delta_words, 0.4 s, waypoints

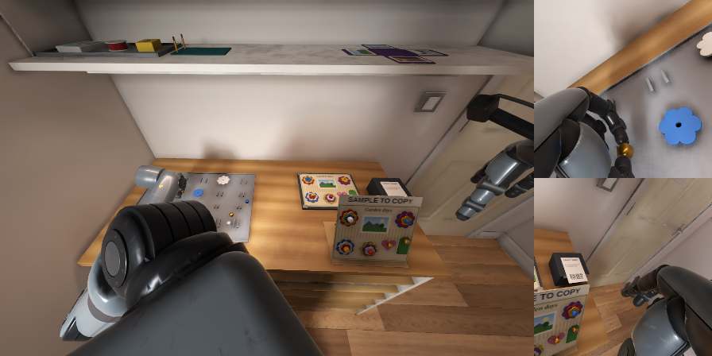R 360 235 197, 0 100 0, 81 0 59, 96, tips 17 -13 122, 29 106 123, 6 107 125, -18 107 121. L -378 596 518, -1 100 -1, 18 -1 -98, 3, tips 18 -31 107, 25 -58 109, 6 -44 71, -13 -40 63. Base. Head 54 44. Camera 625, 0 70 71, 100 0 0

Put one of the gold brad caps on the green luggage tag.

R right 0 L right 90 up 15 away 4 cw 8 close 3t500495499i499505498m500500496r500500496 B500500500
